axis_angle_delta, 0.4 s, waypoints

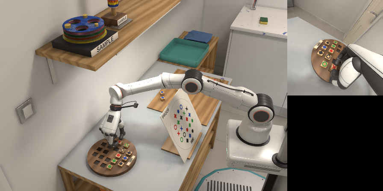R 771 109 795, -16 -3 -99, 29 95 -7, 9, tips 24 43 155, 25 84 157, 9 63 97, -14 58 87, -30 57 78. Base. Camera 368 1173 1971, 18 -78 -60, -98 -22 -2

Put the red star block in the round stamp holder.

position: -0.2 -0.1 -0.5; rotation: 0.45 -0.89 0.00 6.3; gripper: 0.0; thumb: 0.0 0.3 -0.1; index: 0.0 -0.3 -0.1; middle: 0.0 0.0 0.0; ring: 0.0 0.0 0.0; little: 0.0 0.0 0.0
base: 0.0 0.0 0.0
